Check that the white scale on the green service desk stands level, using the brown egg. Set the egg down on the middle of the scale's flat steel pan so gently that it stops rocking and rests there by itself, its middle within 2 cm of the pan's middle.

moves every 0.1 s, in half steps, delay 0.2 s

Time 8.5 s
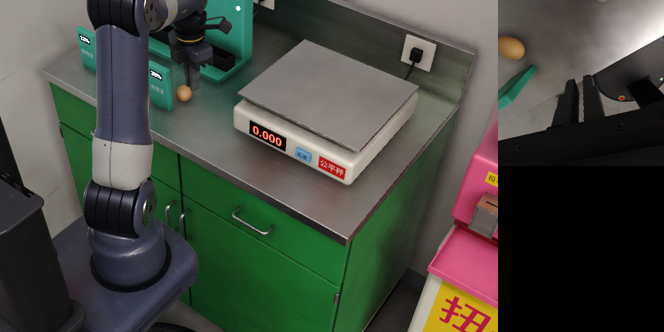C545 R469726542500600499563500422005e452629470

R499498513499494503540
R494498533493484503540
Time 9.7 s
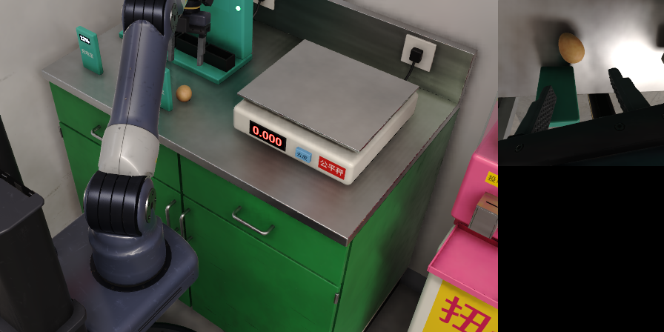C545 R461736580496594466598498481067e454667517

R499546498494484502500
R498534494
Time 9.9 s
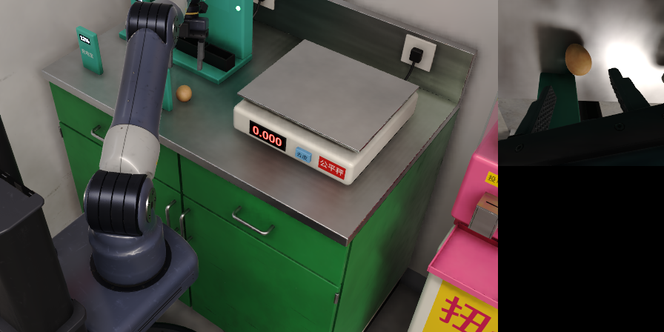C545 R461743581498592460600499492067e454675522

R500520494
R500506496
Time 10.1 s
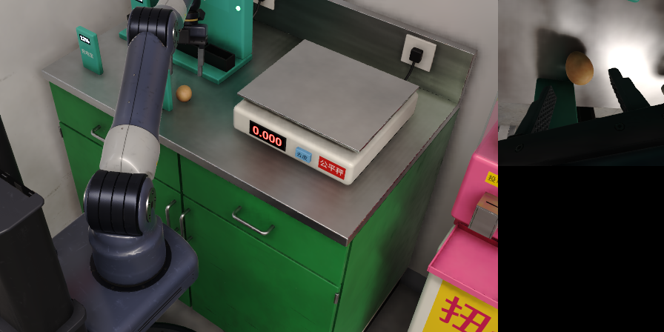C545 R460747581498591459600500495067e454676522

hold
hold
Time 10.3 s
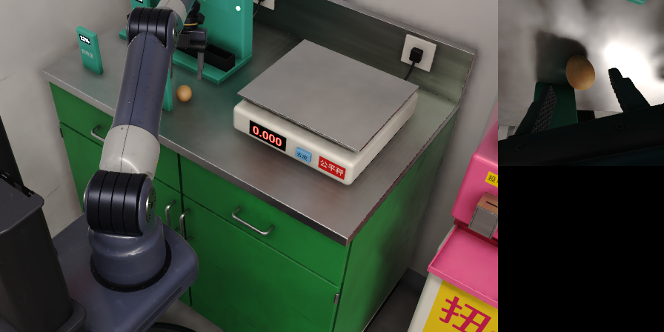C545 R460748581498591460600499495067e454676522

R499508492
R498520486499500503500
R497530482
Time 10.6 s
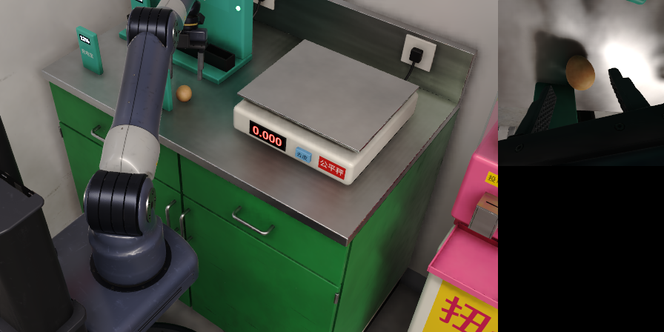C545 R460748581498592460600499495067e454676522

R499536481
R499532481
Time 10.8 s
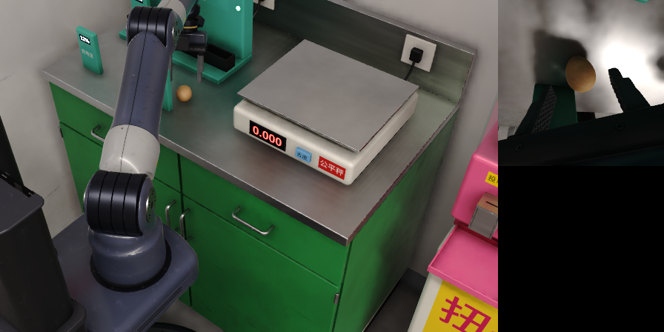C545 R460751579497591459600500495067e454675522

R500526485502500499497
R500518489
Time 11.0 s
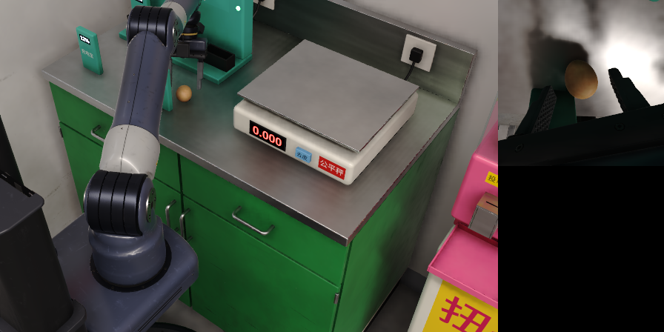C545 R460755577497591459600501495067e454675522

R499510492500500500500
R500504496500500500497
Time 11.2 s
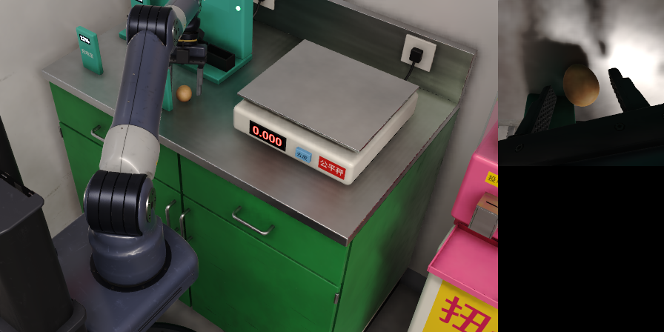C545 R460758576498591459600500495064e454674521

R501500497
R501498497500500500497
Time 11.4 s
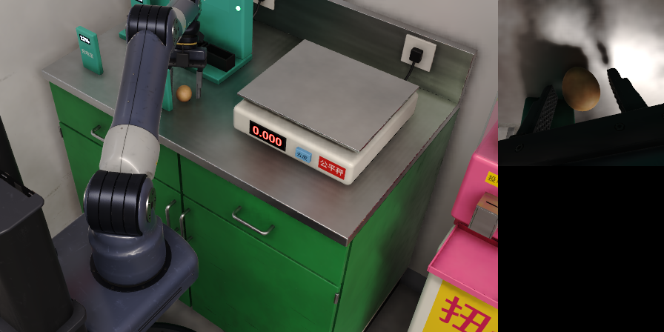C545 R460759575498591459600500495061e454674521

hold
R501498497500500500497
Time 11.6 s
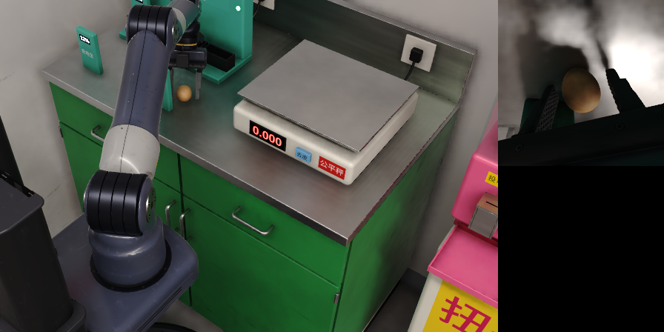C545 R460759575498591459600500495058e454674521

hold
R501498497500500500497
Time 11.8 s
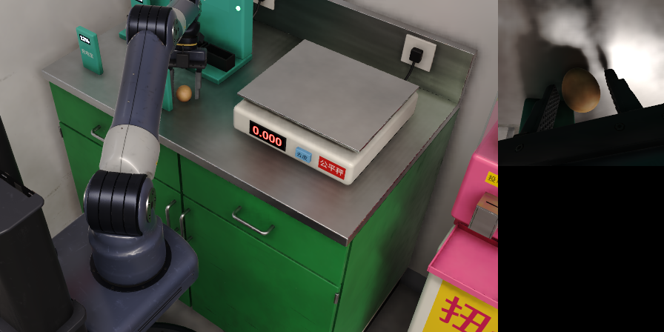C545 R460759575498591459600500495055e454675522

hold
R499498498500500500497
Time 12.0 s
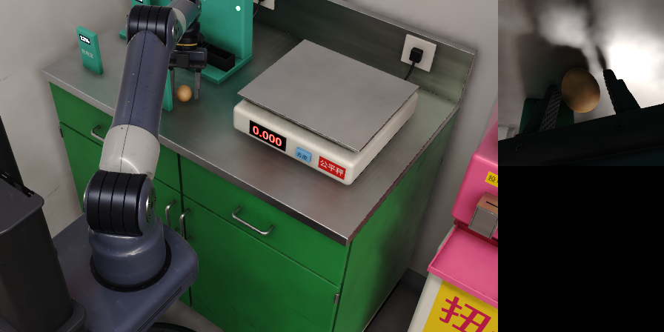C545 R460759575498591459600500495052e454675522

hold
R499498498500500500497
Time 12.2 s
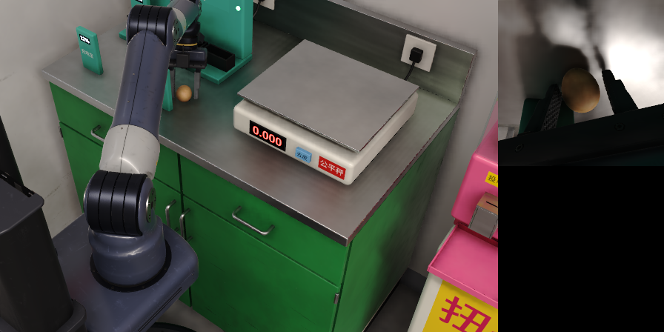C545 R460759575498591459600500495049e454675522

hold
R501498497500500500497
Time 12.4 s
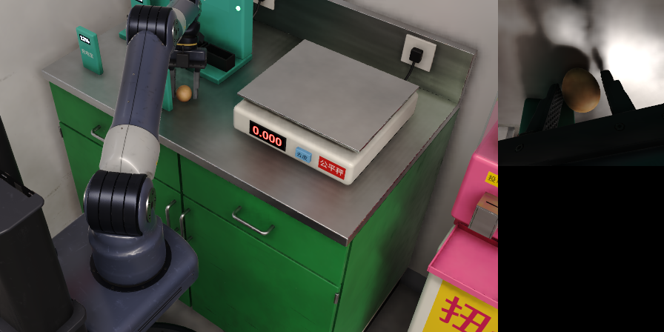C545 R460759575498591459600500495046e454675522

hold
R501498497502500499497
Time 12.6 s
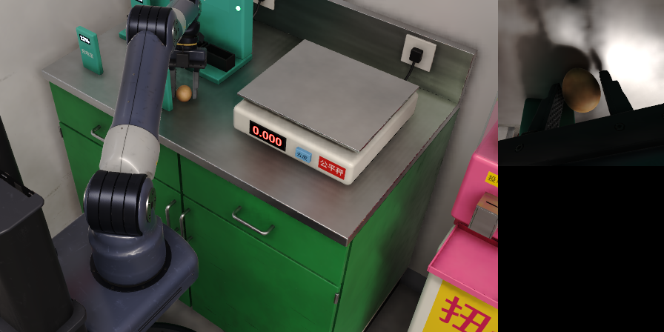C545 R460759575498591459600500495043e454675522

hold
R500498496501500502497
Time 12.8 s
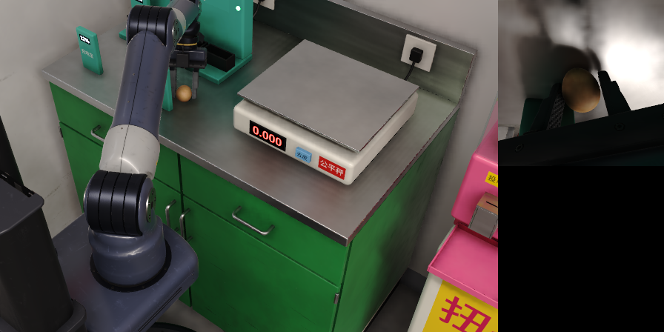C545 R460759575498591459600500495042e454675522

hold
R501498497500500500497
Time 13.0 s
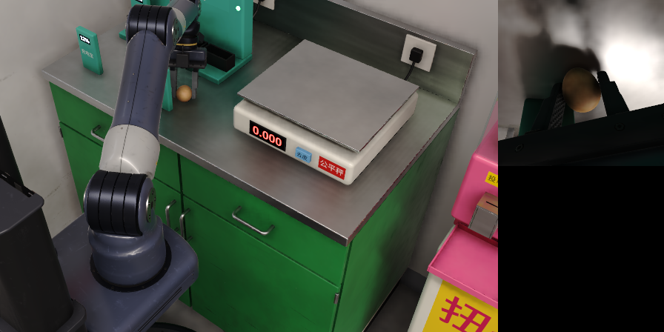C545 R460759575498591459600500495041e454674521

hold
R499498498
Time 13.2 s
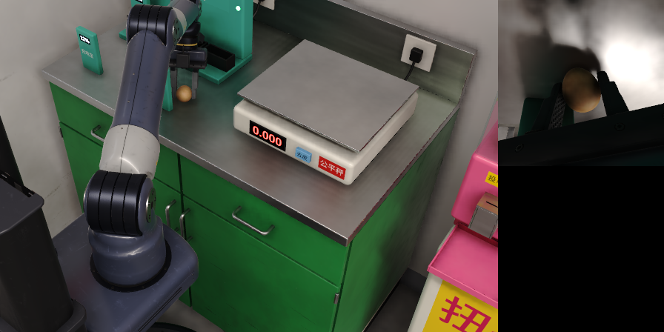C545 R460759575497591459600501495041e454674521

hold
hold
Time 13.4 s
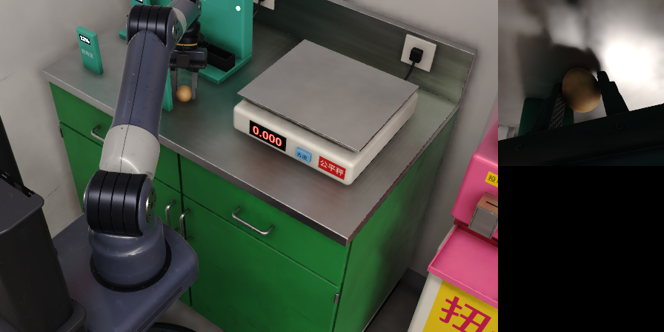C545 R460759575497591459600500495041e454674521

R501480497
R501460497
R501440497
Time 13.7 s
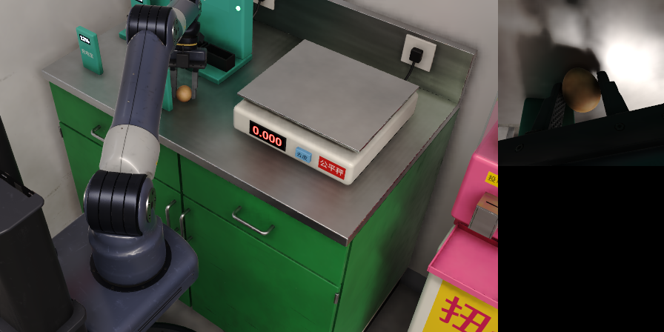C545 R460758575497591459600500495041e454674521

R503428497
R507412497
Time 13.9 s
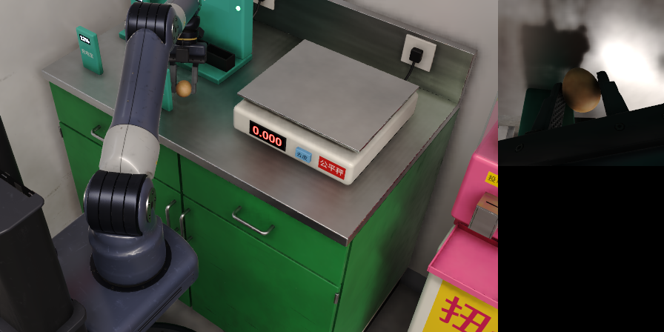C545 R460752575497591459600500495041e454671520

R513406495
R528406490500496500500
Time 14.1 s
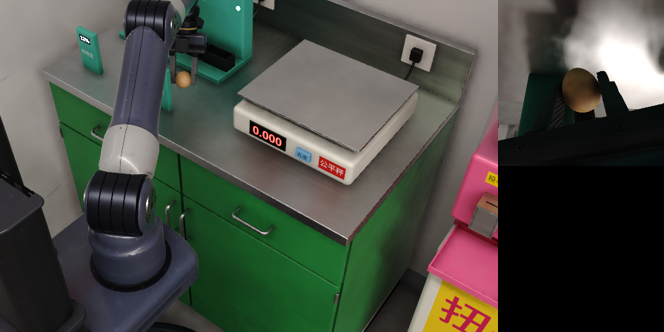C545 R460743575497591459600500495041e454668518

R546414485500490500500
R566430481500486500500
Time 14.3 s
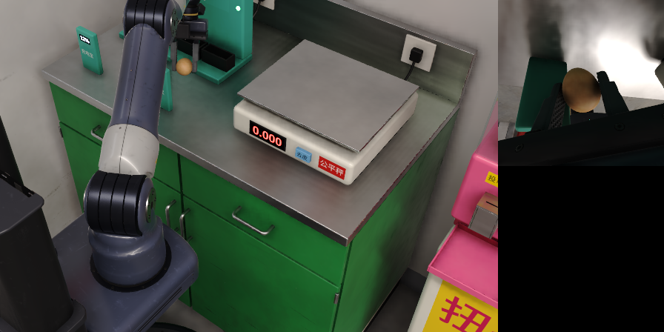C545 R463732574498591460600500496041e455665516

R581446477500482500500
R589462474500480500500
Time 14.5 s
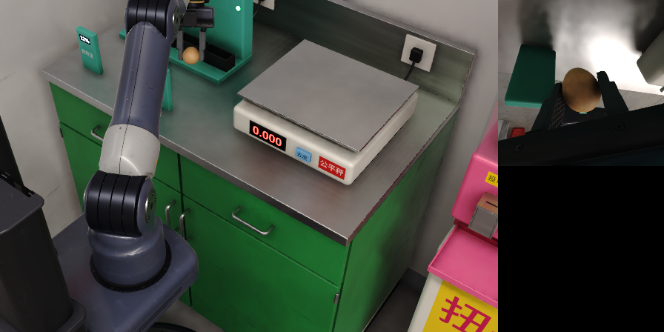C545 R470724573500591460600500501041e457662514

R594472471499480498500
R597484472499480498500
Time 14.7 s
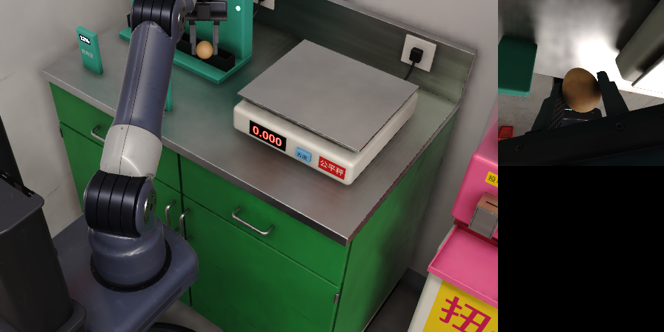C545 R480720570503592460600501509041e461660512

R597488472500480500500
R597492472500480500500
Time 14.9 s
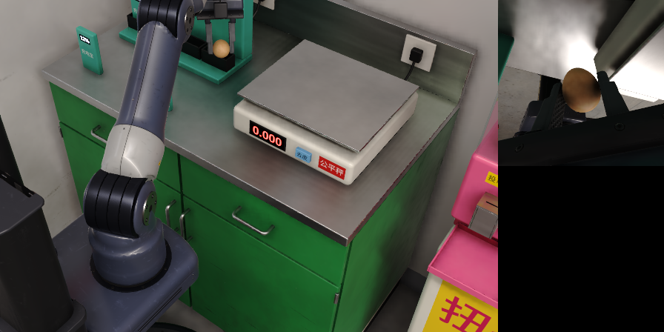C545 R491718567506591460599500516041e465660510

R599496471500480500500
R599502471499478498500
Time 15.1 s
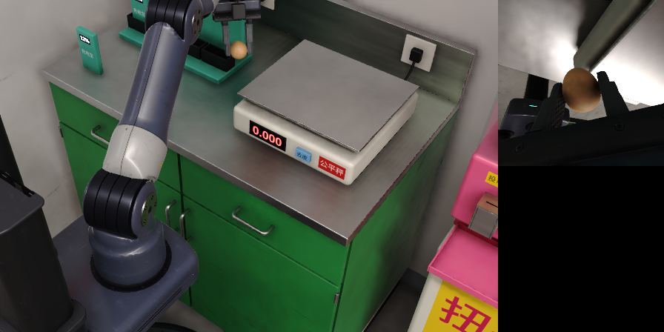C545 R501717565509591460597501524041e469660508

R597504472501480497500
R597506472502480499500
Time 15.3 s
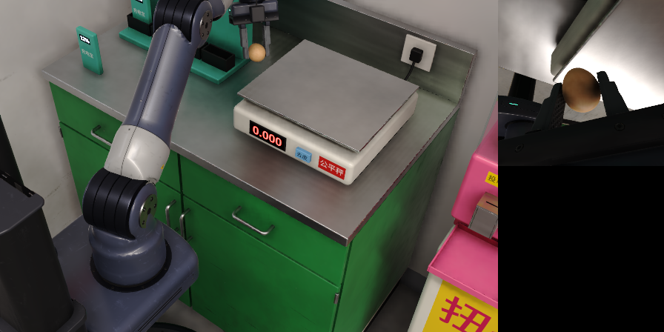C545 R512718562512591461595501532041e473660507

R599508471500480500500
R597512472499480498500
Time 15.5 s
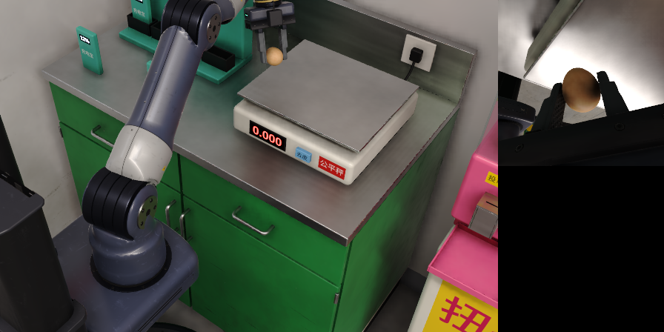C545 R523719559515591462592501539041e478661506

R593514474501480497500
R583516476502480499500
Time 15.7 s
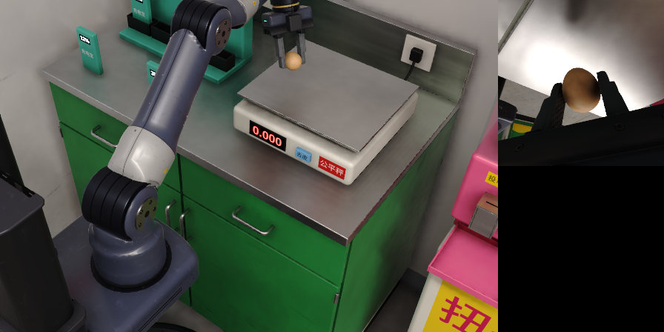C545 R534720556518591463589501546041e482663505

R574518480500480500500
R557522485499484498500
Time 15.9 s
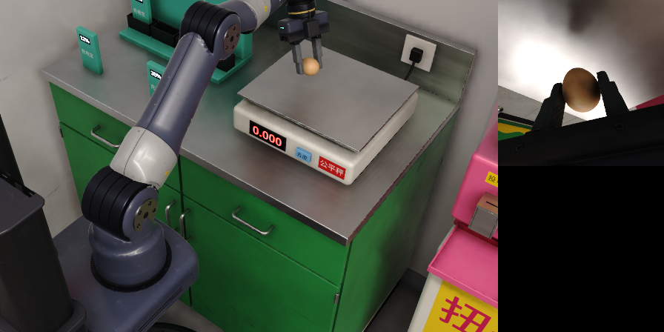C545 R543722554521591465585501552041e486664504

R541522489501488497500
R525520492
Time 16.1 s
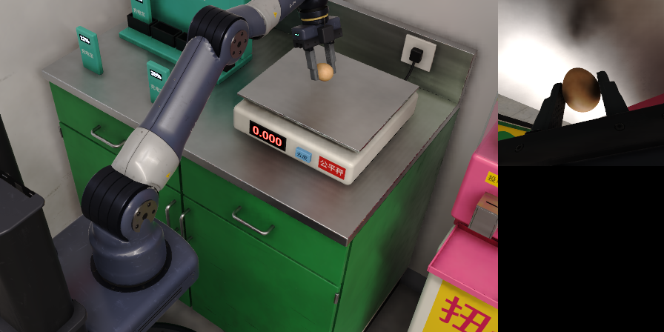C545 R550725553523591466582501557041e489666503

R512518493500498500500
hold
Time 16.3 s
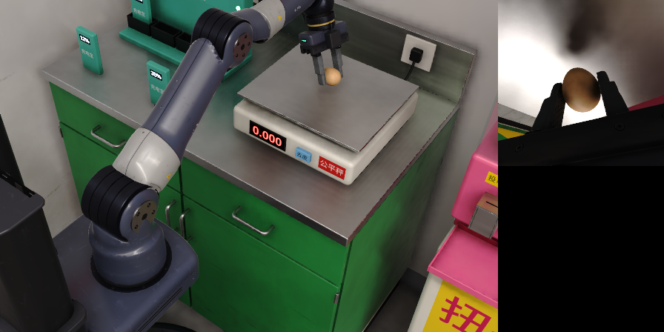C545 R553727552524591467580500560041e490667503

R499500498
hold
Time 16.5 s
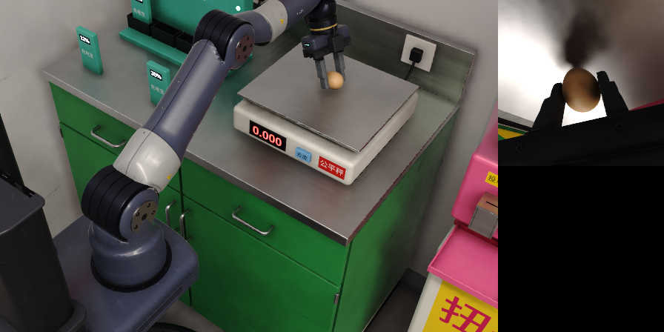C545 R554728552524591467580501560041e491667503

hold
hold
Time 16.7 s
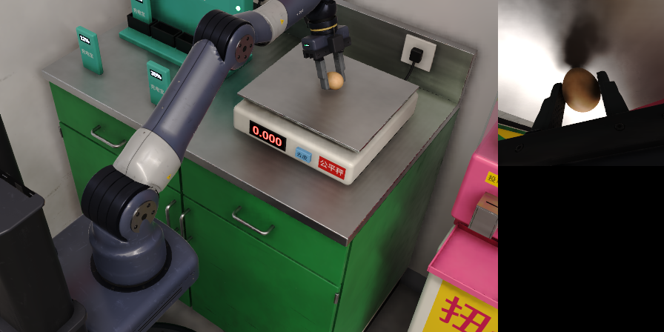C545 R554728552524591467580500560041e491667503

hold
hold
R497498499
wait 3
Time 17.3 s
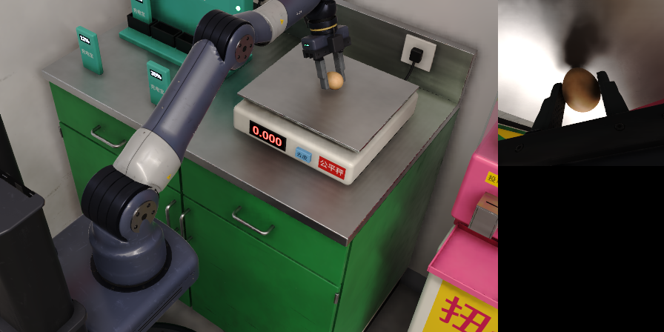C545 R553728552524591467580500560041e491667503

R498500496
R498504496
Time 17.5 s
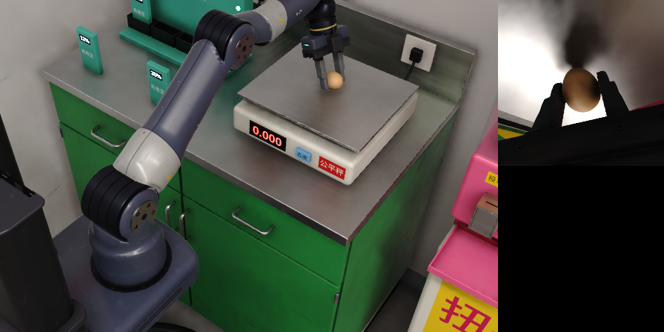C545 R553728552524591467580500560041e491667503

R499506498
hold
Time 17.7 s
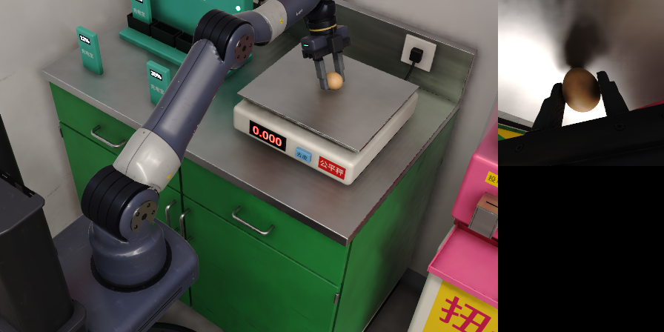C545 R553729552524591467580501560041e490667503

R501502497
R501502497
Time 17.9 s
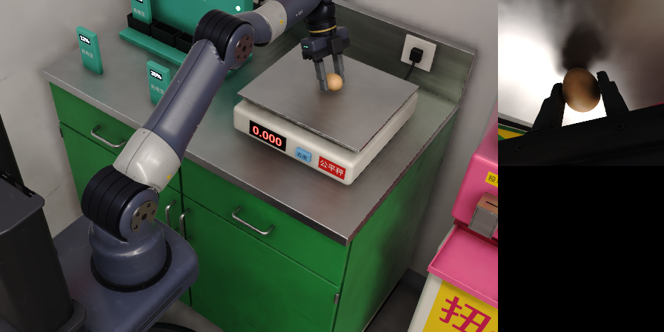C545 R553730552524591467580501560041e491667503

R499502498
R499502498
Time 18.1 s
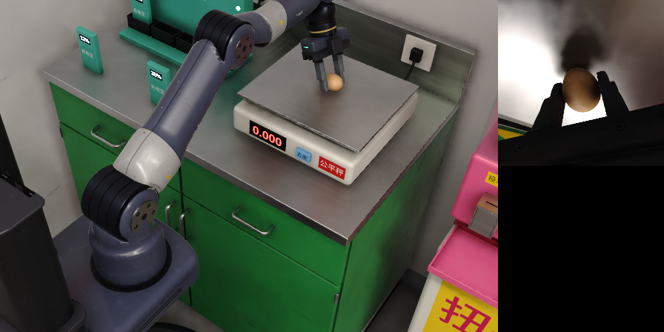C545 R554730552524591467580500560041e491667503

R499502498
R499502498
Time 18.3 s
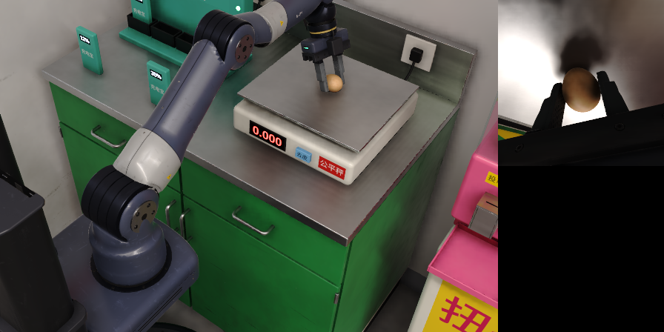C545 R553730552524591467580500560041e491667503

R499504498
R499498498
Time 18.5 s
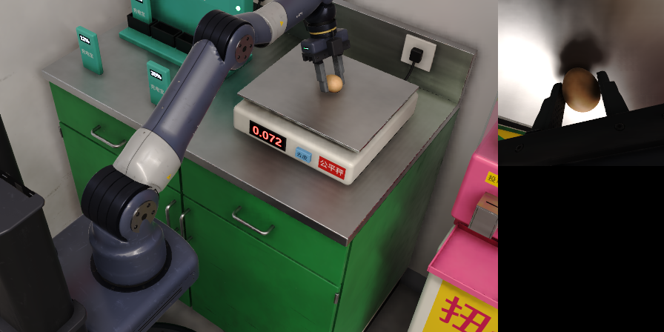C545 R553731552524591467580500560041e491668503

hold
hold
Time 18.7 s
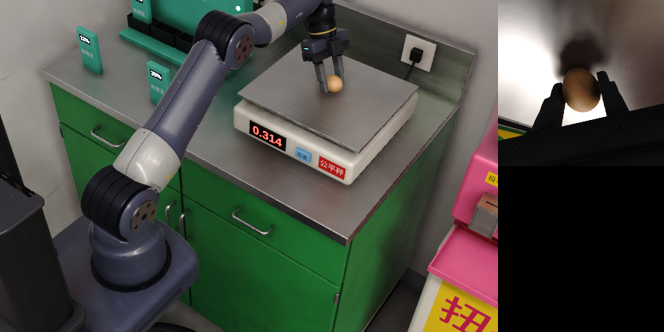C545 R553731552524591467580500560041e491668503

hold
hold
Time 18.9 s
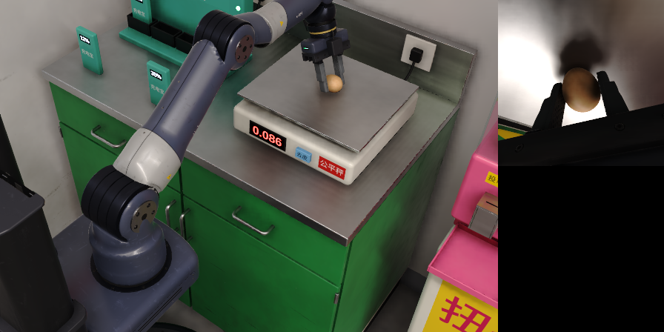C545 R553731552524591467580500560041e491668503

hold
R499498498500500500531
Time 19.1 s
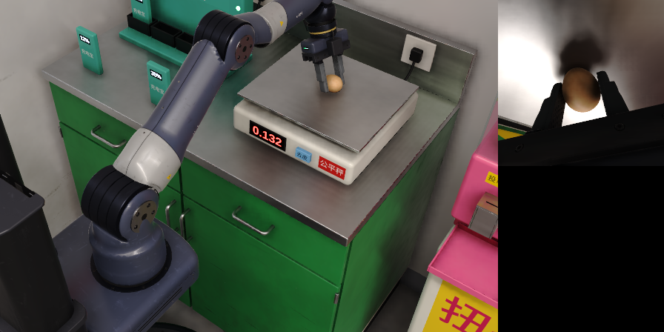C545 R553731552524591467580500560041e491668503

hold
hold
